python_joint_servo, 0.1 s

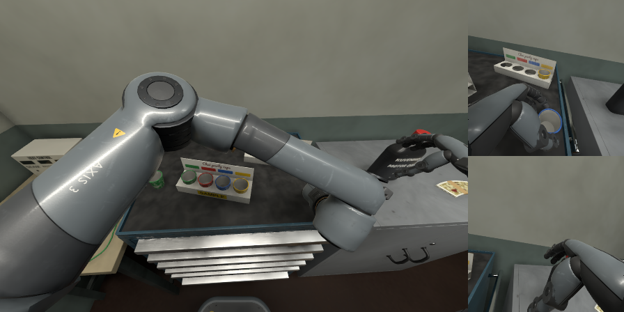R joints 85 146 -106 122 -65 10 -171, 452 -481 156, 52 18 -84, 80 -45 40, 88, tips 16 -6 123, 28 99 124, 6 99 125, -17 98 121. L joints 112 6 -88 95 -127 72 -15, 391 -287 50, 19 -66 -72, -92 -38 11, 32, tips 17 -13 124, 26 -78 125, 6 -44 75, -13 -41 66. Torso joints 664. Camera 133 0 464, 73 0 -69, 0 -100 0
right.servo_j([1.484, 2.553, -1.842, 2.133, -1.140, 0.183, -2.992])
right.gripper.move(0.088)
right.move_thumb(0.016, -0.006, 0.123)
right.move_index(0.028, 0.099, 0.124)
right.move_middle(0.006, 0.099, 0.125)
right.move_ring(-0.017, 0.098, 0.121)
left.servo_j([1.951, 0.105, -1.536, 1.652, -2.211, 1.258, -0.262])
left.gripper.move(0.032)
left.move_thumb(0.017, -0.013, 0.124)
left.move_index(0.026, -0.078, 0.125)
left.move_middle(0.006, -0.044, 0.075)
left.move_ring(-0.013, -0.041, 0.066)
torso.move(0.664)

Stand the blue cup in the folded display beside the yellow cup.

right.servo_j([1.484, 2.554, -1.841, 2.134, -1.141, 0.183, -2.991])
right.move_thumb(0.017, -0.005, 0.123)
right.move_index(0.029, 0.099, 0.124)
right.move_ring(-0.018, 0.099, 0.121)
left.servo_j([1.952, 0.106, -1.536, 1.653, -2.211, 1.259, -0.261])
left.gripper.move(0.025)
left.move_thumb(0.018, -0.017, 0.123)
left.move_index(0.026, -0.073, 0.124)
left.move_middle(0.006, -0.044, 0.072)
left.move_ring(-0.013, -0.041, 0.063)
